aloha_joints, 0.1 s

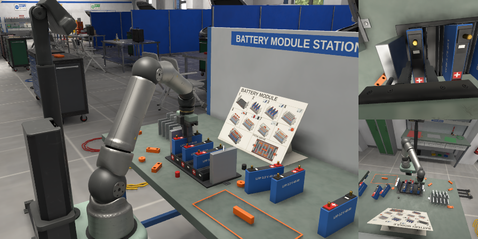R joints -20 28 14 91 -7 62 36, 511 271 100, 0 0 -100, -1 -100 0, 27. Torso joints 446. Base. Camera -232 -885 634, 49 81 -31, 85 -52 -2
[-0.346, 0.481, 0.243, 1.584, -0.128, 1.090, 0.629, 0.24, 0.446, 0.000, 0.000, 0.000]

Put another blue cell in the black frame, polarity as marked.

[-0.346, 0.489, 0.241, 1.594, -0.129, 1.073, 0.630, 0.00, 0.447, 0.000, 0.000, 0.000]
